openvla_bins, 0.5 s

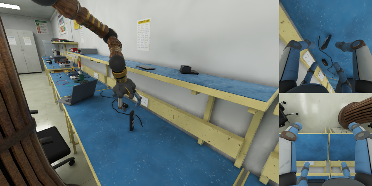R 4 -48 -71, -3 94 35, 13 -34 93, 195, tips 0 -110 179, 109 0 179, 0 109 179, -109 0 179. L -71 63 797, 13 73 67, -33 67 -67, 96, tips 0 58 179, 57 0 179, 0 -57 179, -57 0 179. Camera 598, 3 -94 -35

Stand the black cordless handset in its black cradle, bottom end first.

128 128 128 128 128 128 255 128 128 128 128 128 128 128 128 128 128 128 128 127 144 144 139 135 127 126 128 128 128 128 128 128 128 128 128 128 128 128
